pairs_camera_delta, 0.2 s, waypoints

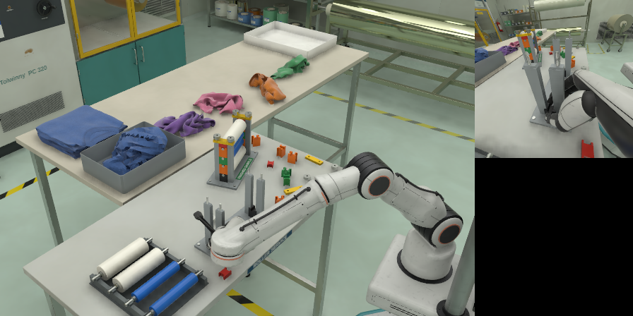R -66 261 1555, -46 42 78, 67 -42 62, 18, tips 22 46 177, 34 85 178, 9 86 178, -14 61 79, -31 60 72. Base. Camera 1103, 0 -84 -54

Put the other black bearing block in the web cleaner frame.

position x=+0 y=+0 z=+0 rotation rx=-0.2 ry=+0.0 rz=-0.2 grip=-13 thumb thumb_x=+0 thumb_y=-1 thumb_z=+0 index index_x=+0 index_y=-1 index_z=+0 middle middle_x=+0 middle_y=-1 middle_z=+0 ring ring_x=+0 ring_y=+0 ring_z=+0 little little_x=+1 little_y=+0 little_z=+0
